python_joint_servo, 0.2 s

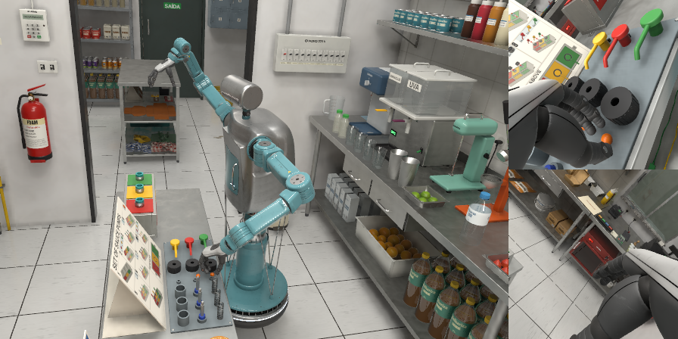R joints 148 70 -81 95 -84 110 -154, 403 -408 487, 0 0 -100, 100 0 0, 96, tips 15 -12 123, 21 106 124, 4 106 125. L joints 94 99 -110 91 129 -43 -68, 374 536 30, -1 -1 -100, -81 59 0, 21, tips 15 -29 125, 24 -65 126, 6 -66 126. Torso joints 263. Base. Camera 731 1739 1039, -34 -84 -42, -94 34 8
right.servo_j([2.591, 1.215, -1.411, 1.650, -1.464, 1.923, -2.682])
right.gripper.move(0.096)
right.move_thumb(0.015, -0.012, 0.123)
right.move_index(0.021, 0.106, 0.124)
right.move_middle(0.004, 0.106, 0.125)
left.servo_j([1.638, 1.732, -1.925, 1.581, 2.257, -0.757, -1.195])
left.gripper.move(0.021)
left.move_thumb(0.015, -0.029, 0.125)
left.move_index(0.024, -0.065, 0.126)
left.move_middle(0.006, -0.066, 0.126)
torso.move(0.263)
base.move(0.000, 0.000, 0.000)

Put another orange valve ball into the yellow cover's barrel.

left.servo_j([1.627, 1.714, -1.961, 1.565, 2.297, -0.720, -1.240])
left.gripper.move(0.011)
left.move_thumb(0.015, -0.036, 0.124)
left.move_index(0.024, -0.058, 0.125)
left.move_middle(0.006, -0.061, 0.125)
